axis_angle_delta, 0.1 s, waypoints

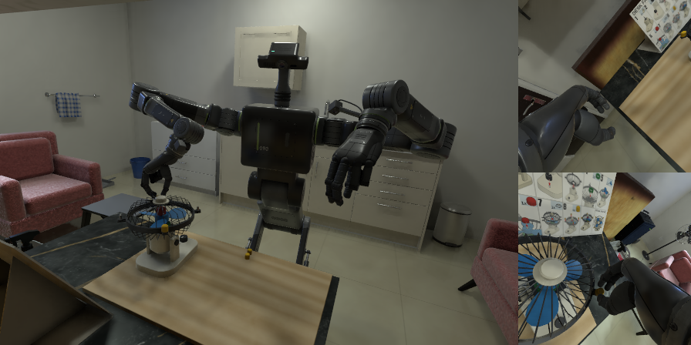R 412 -285 948, -3 4 -100, 47 -88 -5, 12, tips 13 33 123, 24 59 124, 5 61 124, -10 43 56, -22 42 51. L 539 259 1082, 0 -1 -100, -91 42 0, 36, tips 15 -21 125, 23 -72 125, 6 -72 126, -10 -40 66, -21 -39 59. Base. Camera 1086 239 1267, -92 -27 -28, -30 95 6

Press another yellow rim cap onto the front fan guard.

right position: 0.0 0.0 1.1; rotation: 0.04 0.02 -1.00 1.0; gripper: 1.9; thumb: 0.1 -0.4 0.1; index: 0.0 0.4 0.1; middle: 0.1 0.4 0.1; ring: 0.0 -0.1 0.4; little: 0.0 -0.1 0.3
left position: 0.0 0.0 0.0; rotation: 0.97 0.22 -0.08 0.1; gripper: 3.6; thumb: 0.0 0.0 0.0; index: 0.0 0.0 0.0; middle: 0.0 0.0 0.0; ring: 0.0 0.0 0.0; little: 0.0 0.0 0.0
base: 0.0 -0.1 0.0
